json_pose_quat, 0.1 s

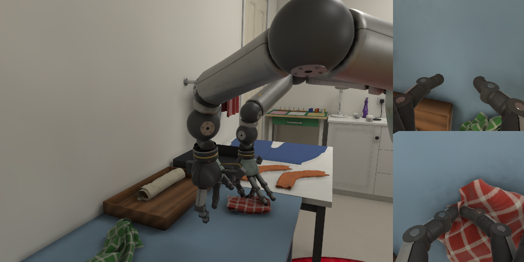R 545 -71 19, 0 0 -100, -96 29 0, 0, tips 0 -9 145, 23 102 130, 0 9 146, -23 99 133. L 541 268 117, 0 -17 -98, -1 98 -17, 40, tips 0 30 145, 23 -103 129, 0 -28 147, -23 -102 129. Camera 283 869 448, 43 -88 -19, -90 -44 0
{"right": {"position": [0.545, -0.071, 0.019], "rotation": [0.001, 0.596, -0.803, -0.001], "gripper": 0.000, "thumb": [0.000, -0.009, 0.145], "index": [0.023, 0.102, 0.130], "middle": [0.000, 0.009, 0.146], "ring": [-0.023, 0.099, 0.133]}, "left": {"position": [0.541, 0.268, 0.117], "rotation": [0.001, 0.004, -0.996, 0.087], "gripper": 0.040, "thumb": [0.000, 0.030, 0.145], "index": [0.023, -0.103, 0.129], "middle": [0.000, -0.028, 0.147], "ring": [-0.023, -0.102, 0.129]}}

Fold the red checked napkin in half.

{"right": {"position": [0.545, -0.072, 0.024], "rotation": [0.003, 0.596, -0.803, -0.001], "thumb": [0.000, 0.002, 0.140], "index": [0.023, 0.095, 0.135], "middle": [0.000, -0.009, 0.138], "ring": [-0.023, 0.093, 0.137]}, "left": {"gripper": 0.041, "index": [0.023, -0.103, 0.130], "middle": [0.000, -0.029, 0.147], "ring": [-0.023, -0.103, 0.129]}}
